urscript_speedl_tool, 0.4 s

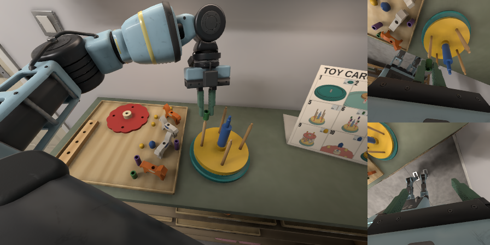R 304 127 7, 0 100 0, 92 0 -39, 110. L 65 284 320, 6 92 -38, 99 0 14, 17. Base. Head 23 46. Camera 491, 0 72 70, 100 0 0

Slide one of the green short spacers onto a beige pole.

speedl(in_tool([0.000, 0.000, 0.000, 0.00, 0.00, 0.00]), a=5) # right
rq_move(0) # right
speedl(in_tool([0.006, -0.001, 0.020, 0.00, 0.00, 0.00]), a=5) # left
rq_move(237) # left
set_base([0.000, 0.000, 0.000])
set_head([0.00, 0.00])
